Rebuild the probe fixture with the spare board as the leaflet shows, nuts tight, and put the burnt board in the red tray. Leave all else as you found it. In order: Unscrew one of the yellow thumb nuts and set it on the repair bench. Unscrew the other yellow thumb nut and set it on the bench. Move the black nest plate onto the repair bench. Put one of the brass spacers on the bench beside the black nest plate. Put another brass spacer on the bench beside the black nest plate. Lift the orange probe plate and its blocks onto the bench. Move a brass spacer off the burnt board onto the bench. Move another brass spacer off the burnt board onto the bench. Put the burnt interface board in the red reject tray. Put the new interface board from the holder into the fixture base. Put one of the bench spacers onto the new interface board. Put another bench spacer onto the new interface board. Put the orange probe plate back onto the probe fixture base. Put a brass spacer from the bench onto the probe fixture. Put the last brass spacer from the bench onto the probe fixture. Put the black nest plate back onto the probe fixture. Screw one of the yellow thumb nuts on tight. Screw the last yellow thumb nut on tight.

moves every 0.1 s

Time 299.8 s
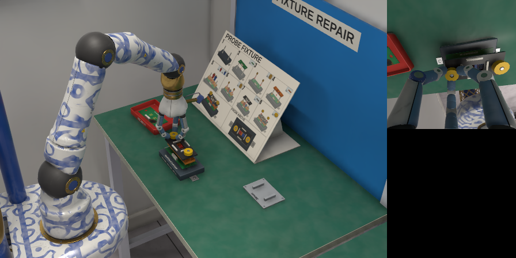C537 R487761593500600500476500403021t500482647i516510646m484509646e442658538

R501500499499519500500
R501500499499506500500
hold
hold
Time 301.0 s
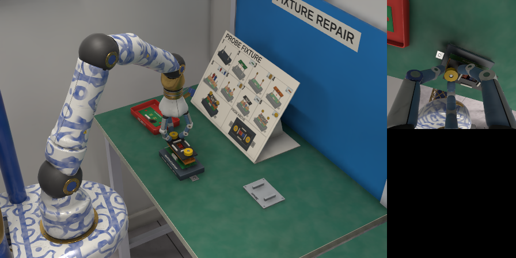C537 R487761593500600500537500407030t500477647i520511646m480511647e445658536

R500499500501446500500i503502501
R500499500500445500500t500499500i501501500
R500500500500446500500
R500501500500446501500
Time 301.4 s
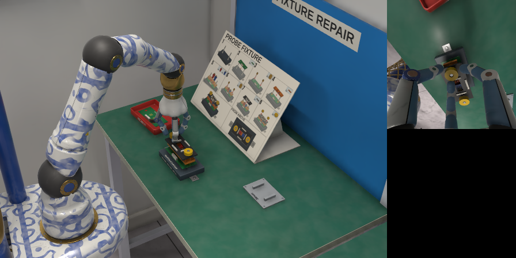C537 R487761593500600500597500474037t500474646i523513646m477512646e447658534

R500500500500445501500m501502500
R501500500501446500500
R500500500501446500500
R500500500501446500500m500499500e511503491
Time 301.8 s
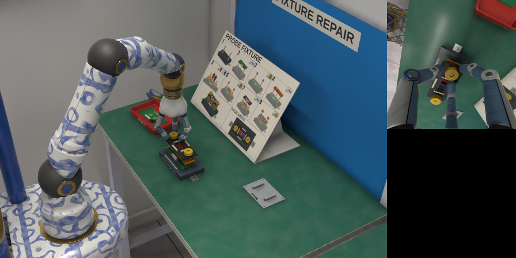C537 R487761593500600500590500544038t500474646i523514646m476514647e451659532

R500500501500445501500m501499500
R500500500500446501500
R500500500501446500500
R500500499501446500500
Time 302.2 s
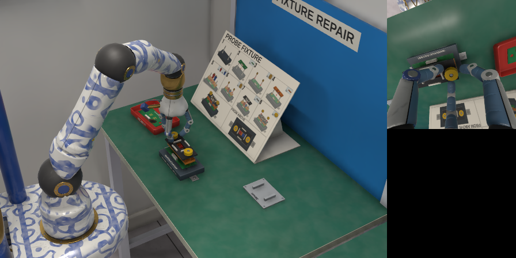C537 R487761593500600500518500598037t500474646i523514646m477513647e455660528

R500500499500445500500
R500499500500445500500
R500499500500446500500
R500500500500447500500e516507490
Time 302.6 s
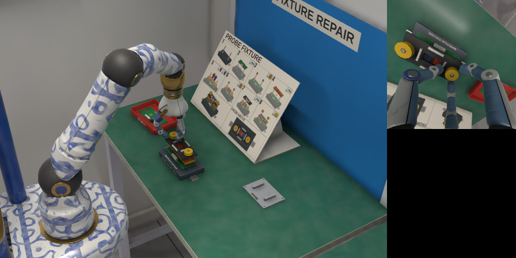C537 R487761593500600500440500580037t500474646i523514646m477513647e460662525

R499500500501446501500
R500500500501445501500
R500500500500445500500
R500500500500446500500
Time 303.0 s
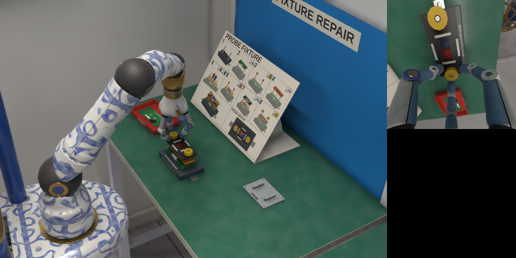C537 R487761593500600500402500520037t500474646i523514646m477513647e467666521

R500500500501446500500
R500499500501447500500
R499499500501455500500
R500500500500466500500
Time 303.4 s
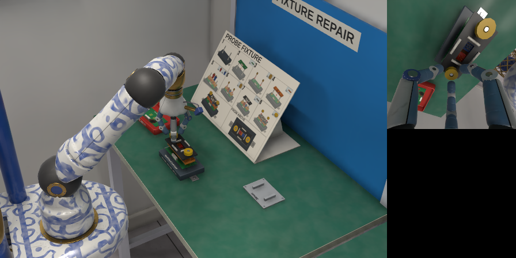C537 R487761593500600500419500442037t500474646i523514646m477513647e474671517

R500500500500481500500
hold
hold
Rt500502500i498499500m503499500
Rt500504500i497498500m505498500
